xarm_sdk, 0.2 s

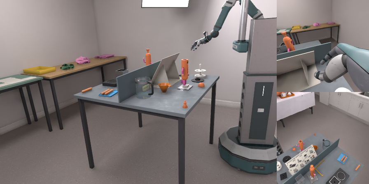R 166 551 296, -38 59 -71, 84 54 0, 15, tips 15 26 124, 15 67 125, 6 44 74. Base. Camera -1884 615 536, 92 23 -31, 22 -97 -7
arm.set_servo_cartesian([166.1, 550.8, 296.3, 179.8, -44.6, 122.5])
arm.set_gripper_position(132)
arm.move_thumb(14.9, 25.6, 124.2)
arm.move_index(15.1, 67.4, 125.0)
arm.move_middle(6.3, 43.5, 74.4)
base.move(0.0, 0.0, 0.0)

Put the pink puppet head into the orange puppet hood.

arm.set_servo_cartesian([166.2, 550.7, 296.3, 179.7, -44.6, 122.4])
arm.move_thumb(14.5, 25.8, 124.0)
arm.move_index(14.8, 67.8, 125.0)
arm.move_middle(6.2, 43.7, 74.7)
base.move(0.0, 0.0, 5.7)
